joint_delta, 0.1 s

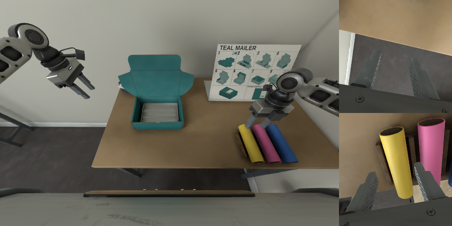R joints 38 72 -50 108 78 -93 31, 344 -367 111, -18 0 -98, 1 -100 0, 56. L joints 57 60 -49 89 85 -96 -67, 462 344 193, -1 -21 -98, -100 -1 1, 44. Torso joints 473. Base. Head 0 55. Camera 112 0 535, 57 0 -82, 0 -100 0

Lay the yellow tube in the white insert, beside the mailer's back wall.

R487499495495491517501500 B500500500
